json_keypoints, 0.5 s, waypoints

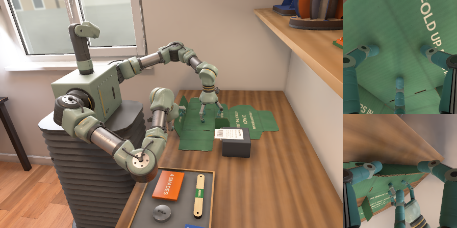R 385 47 80, 2 66 -75, -4 75 66, 69, tips 0 -43 144, 37 21 144, -37 21 144. L 543 197 17, -1 0 -100, 100 0 -1, 81, tips 0 48 147, 42 -25 147, -42 -24 146. Base. Camera 596 -934 622, -19 87 -46, 98 18 -7
{"right": {"points": [382.4, -32.5, 169.9, 386.6, 13.3, 50.4, 383.2, 80.3, 109.4], "thumb": [0.0, -42.8, 144.0], "index": [36.8, 21.4, 143.6], "middle": [-36.7, 21.4, 143.6]}, "left": {"points": [544.1, 197.0, 137.3, 593.8, 197.5, 17.0, 492.9, 197.4, 17.6], "thumb": [0.0, 48.4, 146.6], "index": [41.8, -24.7, 146.6], "middle": [-42.0, -24.3, 146.2]}, "base": [0.0, 0.0, 0.000]}

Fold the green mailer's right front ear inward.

{"right": {"points": [440.1, -24.2, 181.1, 441.2, 40.7, 78.2, 440.2, 70.7, 104.9], "thumb": [0.0, -18.6, 130.3], "index": [9.8, 5.5, 128.3], "middle": [-9.7, 5.5, 128.3]}, "left": {"points": [540.1, 197.8, 119.6, 590.3, 197.6, -0.3, 490.3, 198.2, -0.4], "thumb": [0.0, 47.9, 146.1], "index": [34.2, -23.6, 147.8], "middle": [-42.8, -31.9, 148.1]}, "base": [0.4, 0.7, 0.000]}
